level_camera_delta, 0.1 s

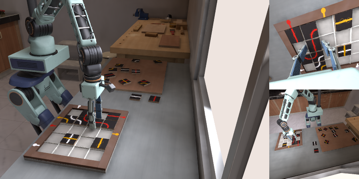R -154 534 770, 0 100 1, -20 1 -98, 64. Base. Camera 573, 1 45 89, 100 -2 0

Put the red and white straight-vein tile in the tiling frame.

R500484502500500500506 B500500500
